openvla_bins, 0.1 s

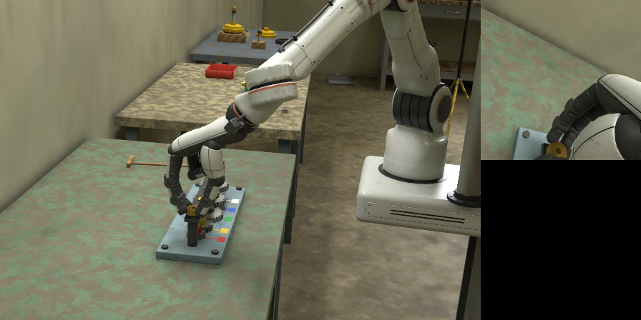R -91 88 1362, -7 95 31, -89 -20 41, 17, tips 27 48 176, 34 84 178, 9 89 179, -15 61 79, -31 60 72. Base. Camera 628, 5 -95 -32

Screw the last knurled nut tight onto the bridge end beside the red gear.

128 128 128 127 137 131 0 126 126 129 128 128 128 128 127 128 128 128 128 128 128 128 128 128 128
